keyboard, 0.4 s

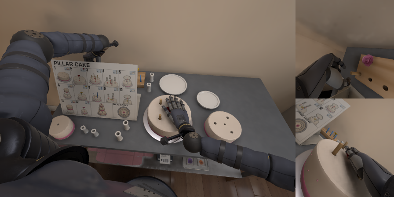R 124 620 346, -6 90 44, -15 -44 88, 29, tips 55 104 74, 27 143 97, 4 154 102, -18 145 98, -40 123 85. L -322 545 648, -17 97 -19, 75 0 -66, 19, tips 15 -23 124, 15 -71 125, 6 -43 74, -10 -40 66, -21 -39 60. Base. Head 25 53. Camera 665, 0 80 61, 100 0 0

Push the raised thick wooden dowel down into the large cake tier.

R> d20 r71 s12 k2 L> d1 f28 s1 x9 thumb 0 -3 0 index 0 4 0
